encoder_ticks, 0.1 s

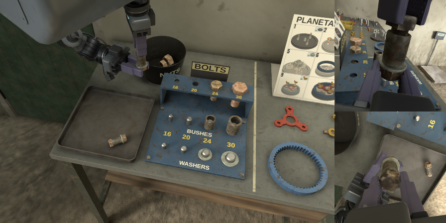R joints 82 -14 -118 98 -65 -11 -128, 255 98 273, 0 0 -100, -50 -86 0, 30. L joints 11 46 -85 79 19 51 29, 256 97 189, 26 -96 0, -96 -26 0, 29. Torso joints 748. Base. Camera -185 -409 804, 46 42 -78, 67 -74 1
2982,1890,703,3167,1310,1919,590,30,2171,2569,1076,2951,2259,2630,2379,29,748,0,0,2048

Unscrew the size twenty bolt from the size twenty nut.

3000,1883,688,3173,1330,1932,424,46,2171,2569,1077,2952,2260,2632,2380,0,748,0,0,2048
